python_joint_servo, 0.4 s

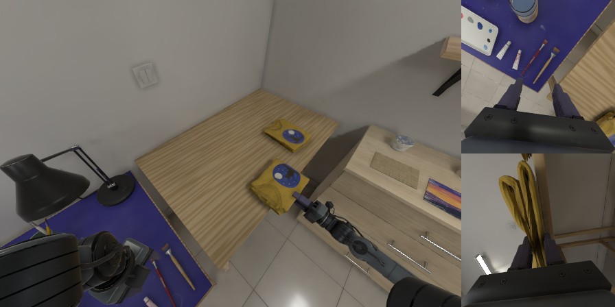R joints -54 35 18 108 3 35 -53, 341 -440 17, 96 27 1, 1 0 -100, 27. L joints 127 33 -114 132 -68 21 45, 354 137 190, 0 0 -100, 63 -78 0, 60. Torso joints 328. Base. Head -30 50. Camera 227 -39 678, 56 -32 -76, -50 -87 0
right.servo_j([-0.950, 0.609, 0.321, 1.891, 0.057, 0.606, -0.929])
right.gripper.move(0.027)
left.servo_j([2.215, 0.577, -1.988, 2.298, -1.185, 0.367, 0.787])
left.gripper.move(0.060)
torso.move(0.328)
base.move(0.000, 0.000, 0.000)
head.move(-0.524, 0.871)

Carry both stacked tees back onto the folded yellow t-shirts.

right.servo_j([-0.961, 0.612, 0.331, 1.904, 0.056, 0.597, -0.925])
right.gripper.move(0.054)
left.servo_j([2.215, 0.577, -1.988, 2.297, -1.186, 0.367, 0.786])
